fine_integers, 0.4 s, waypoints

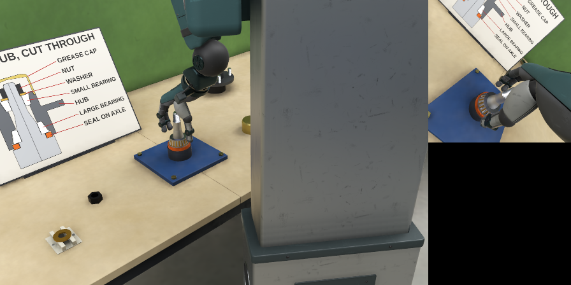R 319 239 80, 0 0 -100, 76 64 0, 68, tips 15 5 125, 24 87 126, 6 87 126. Base. Camera -648 213 599, 86 -5 -50, -9 -99 -5
31922,23915,8034,13250,28480,66,6767,1527,459,12479,2398,8744,12566,582,8708,12560,0,0,0

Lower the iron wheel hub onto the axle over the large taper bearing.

36692,22452,12338,15793,27482,535,7493,1530,142,12452,2389,9204,12536,682,9142,12552,7,0,4
